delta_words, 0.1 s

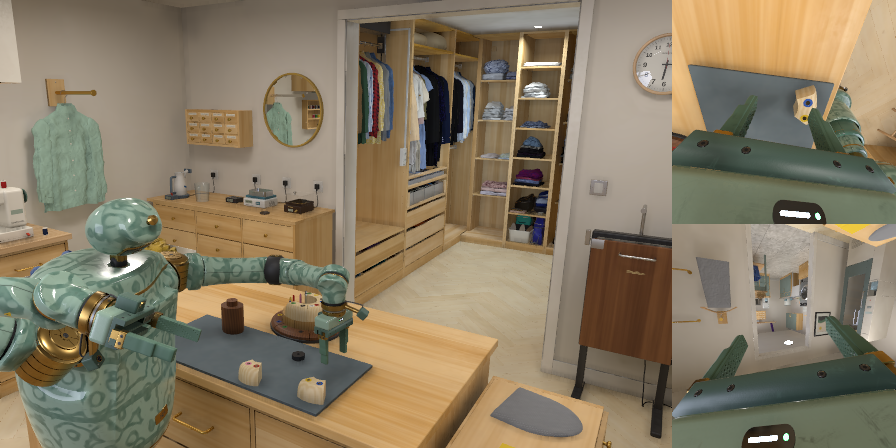R -240 375 757, 95 29 -11, 5 21 98, 110. L 0 679 1312, 1 100 0, -62 1 -79, 71. Base. Camera 1671, 0 23 97, 100 -1 0

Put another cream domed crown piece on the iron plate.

R right 0 tipaway 0 L right 3 down 8 near 30 ccw 3 B500500500
